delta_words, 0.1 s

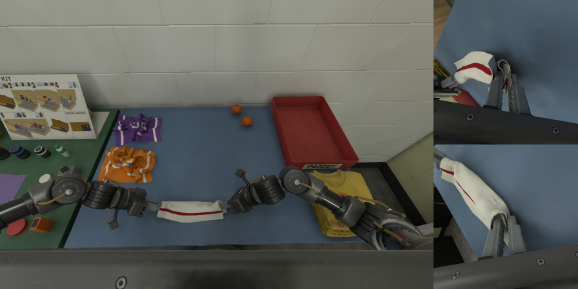R 19 682 205, -71 71 -2, 50 52 69, 9. L -214 682 198, 70 71 2, -55 52 66, 10. Base. Head 0 54. Camera 1510, 0 81 58, 100 0 0

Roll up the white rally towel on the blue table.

R right 0 tipaway 0 open 9 L right 1 tipaway 0 open 10 B500500500 E500500
